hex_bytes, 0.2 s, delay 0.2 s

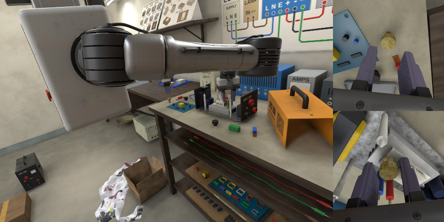R 253 307 815, 0 100 0, -100 0 5, 32. L -42 311 1134, 1 100 0, -8 0 100, 32. Base. Camera 395, -6 37 93, 99 16 0

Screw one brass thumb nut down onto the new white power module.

8038077FE8017F827DA8D800800800800800800A85800800800
